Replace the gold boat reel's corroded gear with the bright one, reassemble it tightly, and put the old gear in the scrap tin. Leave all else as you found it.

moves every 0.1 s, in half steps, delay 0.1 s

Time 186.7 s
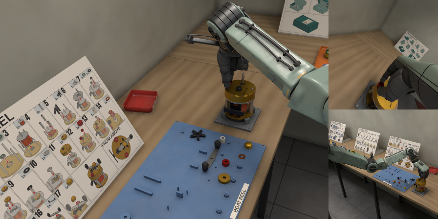C537 R538629455500600502542498591006t519538648i522573650m508554575r487551568e573584352

Rt500495500i500505500m500499504r500499503
Rr500499503
Rt501498500i498502500m500500502r500500503
Rm500500502
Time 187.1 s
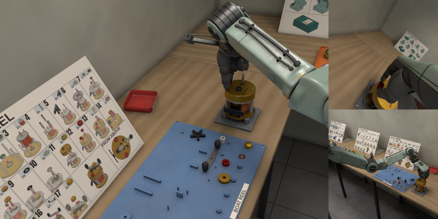C537 R538629455500600502542498591012t519534648i522577650m508553580r487550572e573584352

Rt501501500i499499500m500500502r500500502
Rt501505500i500495500m500500502
Rt501510499i501490499
Rt501512498i502488498r500500501
Rt499510498i502490498m500500501
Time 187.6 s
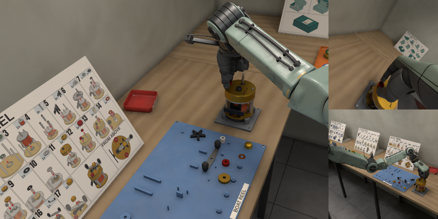C537 R538629455500600502542498591007t520538648i521574650m508553582r487550574e573584353

Rt498509498i502490497r500500501
Rt497510498i503490497m500500501
Rt496510498i504490497
Rt496512498i505490497
